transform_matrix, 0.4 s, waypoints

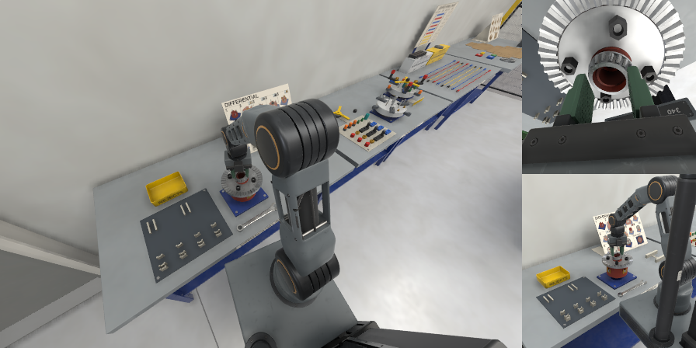R 462 38 1020, 0 0 -100, -27 -96 0, 42. Base. Camera 10 137 1564, 58 -25 -77, -39 -92 0
matrix: 0.964 -0.266 -0.001 0.462 -0.266 -0.964 -0.005 0.038 0.000 0.005 -1.000 1.020; gripper: 0.042
base: 0.000 0.000 0.000

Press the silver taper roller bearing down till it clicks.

matrix: 0.964 -0.266 -0.002 0.461 -0.266 -0.964 -0.005 0.036 0.000 0.005 -1.000 1.011
